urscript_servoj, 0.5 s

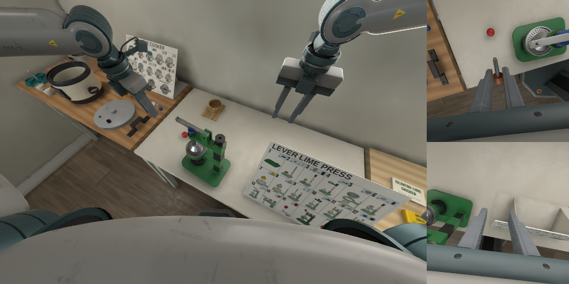R joints 129 44 -120 129 -69 73 96, 456 -214 352, 0 0 -100, -37 -93 0, 42. L joints 114 56 -107 129 -82 77 37, 488 247 318, 10 -9 -99, -57 -82 2, 18. Torso joints 772. Base. Camera 124 4 703, 53 2 -85, 4 -100 0
servoj([2.2520, 0.7750, -2.0987, 2.2548, -1.2095, 1.2728, 1.6716]) # right
rq_move(171) # right
servoj([1.9817, 0.9752, -1.8667, 2.2598, -1.4379, 1.3445, 0.6476]) # left
rq_move(218) # left
set_torso([0.772])
set_base([0.000, 0.000, 0.0000])

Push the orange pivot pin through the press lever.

servoj([2.2541, 0.7761, -2.0979, 2.2559, -1.2083, 1.2732, 1.6717]) # right
servoj([1.9834, 0.5535, -1.8439, 2.2573, -1.1517, 1.4009, 1.0224]) # left
rq_move(255) # left
set_base([0.000, 0.000, -0.0001])
